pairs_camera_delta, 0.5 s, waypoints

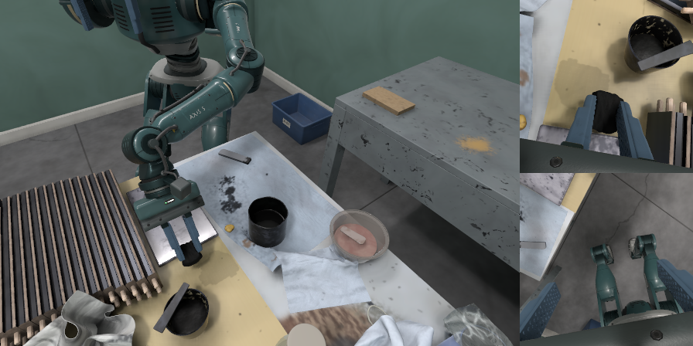R -324 -324 612, 0 71 70, -98 -13 14, 110. L -136 145 531, 30 92 25, -84 38 -39, 24. Camera 532, 0 -71 -70

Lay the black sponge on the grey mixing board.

R: position x=+0 y=+0 z=+0 | L: position x=-16 y=-24 z=+15 rotation rx=+0.7 ry=+0.2 rz=-0.2 grip=-1
